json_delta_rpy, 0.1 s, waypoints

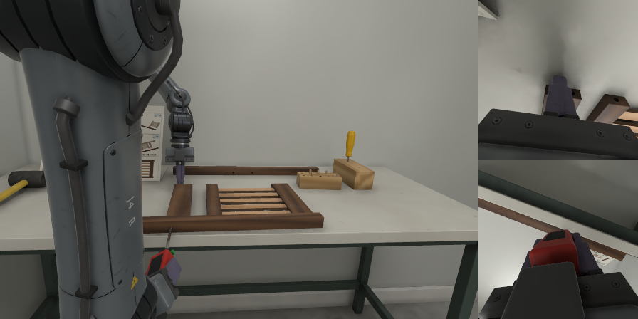R 7 -92 3, 53 81 -23, -78 37 -51, 46. L 191 336 21, -8 -19 -98, 92 -39 0, 0. Base. Camera -111 -556 349, 50 83 -25, 86 -51 4

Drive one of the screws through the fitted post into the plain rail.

{"right": {"position": {"x": 6.6, "y": 15.5, "z": 1.0}, "rotation": {"roll": -0.1, "pitch": 0.3, "yaw": 0.6}, "grip": 0.39}, "left": {"position": {"x": -7.2, "y": -15.6, "z": 0.5}, "rotation": {"roll": -2.6, "pitch": 1.1, "yaw": -0.5}}, "base": {"forward": 0.2, "left": 0.3, "turn_left": 0.0}}
